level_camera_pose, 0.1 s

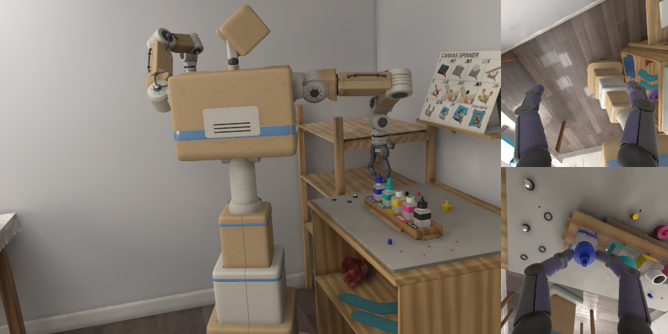R 485 546 1807, 0 100 0, 51 0 -86, 30, tips 0 -24 146, 0 23 146. L -283 228 2147, 0 100 0, 99 0 -14, 126, tips 0 75 146, 0 -74 147. Base. Camera 679, -2 24 97, 100 8 0
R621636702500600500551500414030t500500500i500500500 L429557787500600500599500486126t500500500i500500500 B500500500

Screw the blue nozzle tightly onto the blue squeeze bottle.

R621637702500600500544500410013t500513495i500479492
